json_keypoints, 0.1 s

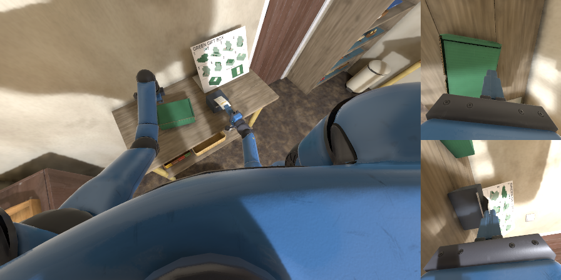R 576 -263 896, 96 27 4, -3 -1 100, 0. L 688 120 955, 24 0 -97, 97 0 24, 0. Base. Head -16 67. Camera 85 -16 1635, 38 -11 -92, -28 -96 0
{"right": {"points": [460.8, -295.5, 892.2, 576.6, -262.9, 886.3, 575.9, -263.1, 906.6]}, "left": {"points": [659.5, 120.3, 1071.3, 698.1, 120.0, 957.2, 678.7, 120.1, 952.4]}, "base": [0.0, 0.0, 0.000], "head": [-0.279, 1.170]}

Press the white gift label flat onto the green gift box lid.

{"right": {"points": [451.9, -298.4, 902.1, 567.9, -266.0, 900.6, 566.5, -266.4, 920.6]}, "left": {"points": [660.1, 120.4, 1070.9, 698.7, 120.1, 956.8, 679.2, 120.2, 952.0]}, "base": [0.0, -0.1, 0.000]}
